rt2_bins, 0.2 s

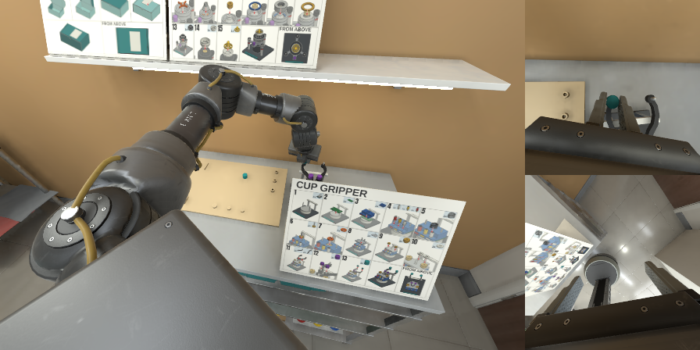R 528 -288 376, 0 0 -100, 0 -100 0, 110. L 679 356 129, 49 17 -85, 33 -94 0, 21. Base. Head 44 44. Camera 110 57 638, 52 49 -70, 69 -73 0

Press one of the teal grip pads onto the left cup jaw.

0 128 128 128 128 128 128 0 128 128 126 128 128 128 255 128 128 128 128 128
